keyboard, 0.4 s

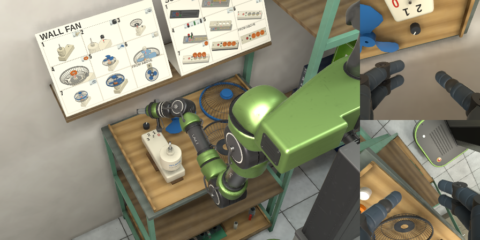R 461 1351 1002, -20 98 -10, -6 -11 -99, 51, tips 0 -35 145, 12 33 147, -12 33 147. L -139 1321 1150, -30 75 59, -95 -21 -21, 43, tips 0 30 145, 12 -30 147, -12 -30 147. Base. Camera 2354, -1 77 64, 100 1 0

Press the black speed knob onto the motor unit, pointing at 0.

L> a8 f4 w10 i2 q3 l3
